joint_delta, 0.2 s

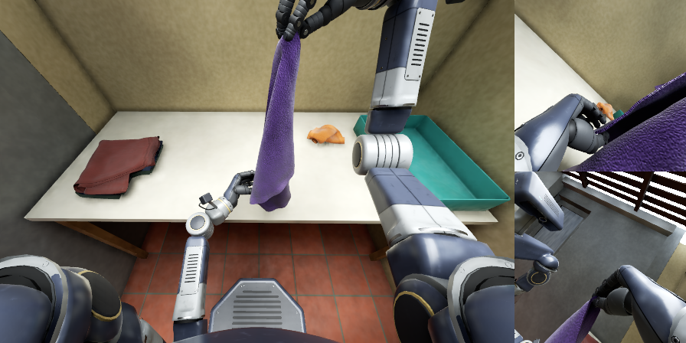R joints 10 85 -9 61 121 -105 -34, 422 -50 546, -31 69 -66, -27 60 75, 0, tips 14 43 125, 22 52 126, 5 51 126, -13 47 122, -28 49 109. L joints 47 -20 -45 105 76 -46 1, 444 -18 146, 20 -98 0, -98 -20 0, 14, tips 15 -32 124, 21 -61 125, 4 -62 125, -13 -62 122, -28 -64 109. Torso joints 565. Base. Head 0 52. Camera 109 0 620, 62 0 -79, 0 -100 0

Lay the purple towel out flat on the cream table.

R500500500499501500500500t507541477i496476488m500487493r500500500l500500500 L500500500500500500500491t500495500i500504500m500505500r500506500l500505500 B500500500
